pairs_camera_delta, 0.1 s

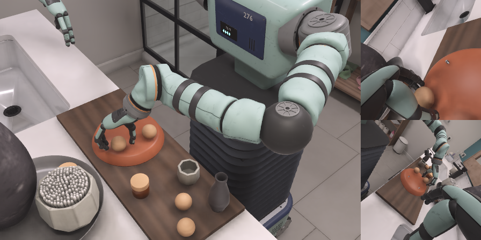R -320 -239 994, -1 73 68, 55 57 -61, 81, tips 13 -10 103, 18 89 104, 3 90 105. L -150 54 878, 0 73 68, 98 -12 13, 49, tips 13 -8 105, 18 -70 105, 3 -70 105. Base. Camera 696, 0 -74 -68

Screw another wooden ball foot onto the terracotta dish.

R: position x=+0 y=+0 z=+0 thumb thumb_x=+0 thumb_y=+0 thumb_z=+0 | L: position x=-2 y=+1 z=-1 rotation rx=-0.1 ry=-19.8 rz=-18.3 grip=+1 thumb thumb_x=+0 thumb_y=+1 thumb_z=+0 index index_x=+0 index_y=+0 index_z=+0 | base forward=+0 left=+0 turn_left=+0.0
